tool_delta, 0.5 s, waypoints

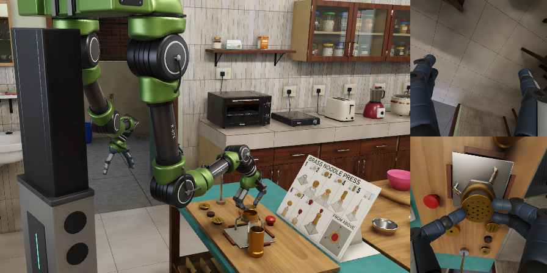R 184 635 1378, 2 100 1, -82 2 -58, 36, tips 0 -27 129, 12 26 130, -12 26 131. L -415 657 1850, 0 100 0, -73 0 -69, 126, tips 0 75 145, 12 -74 147, -12 -74 147. Base. Camera 774, 1 25 97, 100 -2 0

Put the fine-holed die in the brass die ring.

R500500515501500500485t500503499i500498500m500497499 L500500499500500500500 B500500500
